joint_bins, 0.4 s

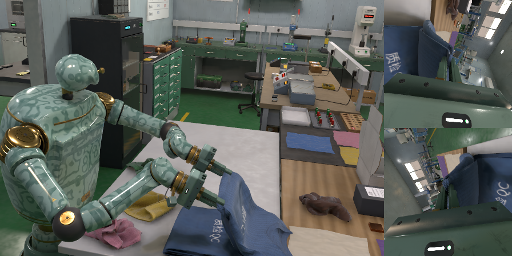R joints 70 27 -55 99 33 -79 -15, 707 -126 1005, 92 10 -38, -38 -3 -93, 6. L joints 80 21 -71 98 37 -100 14, 684 85 1003, 92 8 -38, 38 5 92, 7. Torso joints 251. Base. Camera 900 -1105 1599, -27 90 -34, 95 30 5

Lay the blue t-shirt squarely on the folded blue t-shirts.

121 133 129 140 131 120 133 10 124 131 124 140 134 117 138 12 127 128 128 128
